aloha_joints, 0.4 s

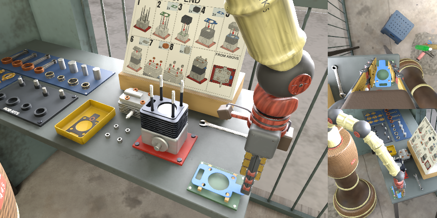R joints 6 49 34 64 0 33 40, 689 -63 67, 0 0 -100, -71 -71 0, 38. Torso joints 408. Camera 403 -329 542, 24 75 -62, 95 -31 -1
[0.097, 0.856, 0.589, 1.123, -0.001, 0.568, 0.690, 0.29, 0.408]

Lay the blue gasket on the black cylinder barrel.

[0.097, 0.913, 0.588, 1.085, -0.001, 0.546, 0.689, 0.29, 0.408]
